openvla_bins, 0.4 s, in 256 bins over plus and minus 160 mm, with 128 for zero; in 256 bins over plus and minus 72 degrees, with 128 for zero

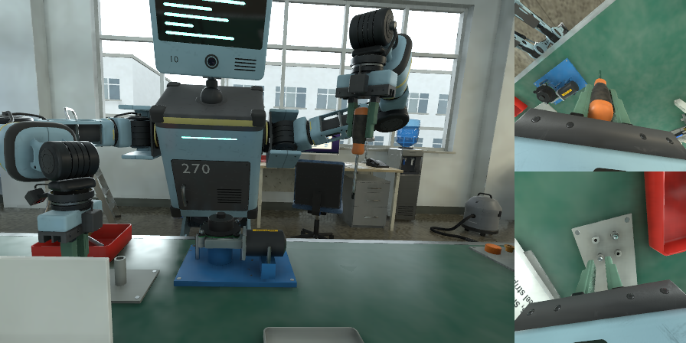R -349 185 502, -4 99 14, -3 -14 99, 19. L 226 -87 570, -5 99 16, 72 14 -68, 29. Base. Camera 318, 4 -99 -15

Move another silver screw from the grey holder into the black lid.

128 143 130 128 128 128 36 128 128 128 128 128 128 1 128 128 128
